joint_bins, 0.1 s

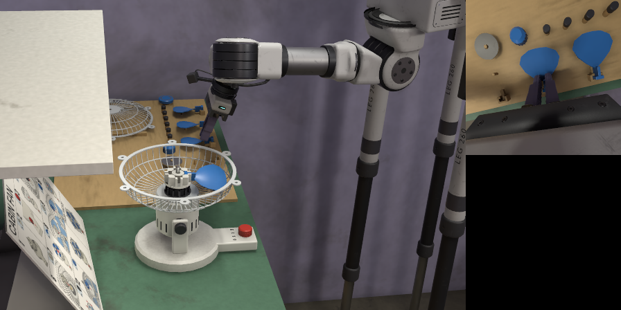R joints 5 98 108 124 -67 -76 -110, 484 -381 42, 31 -13 -94, -40 -92 0, 9. Torso joints 656. Base. Camera 1358 1205 930, -46 -76 -46, -86 50 4

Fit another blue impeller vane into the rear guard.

128 128 128 128 128 128 128 1 128 128 128 128
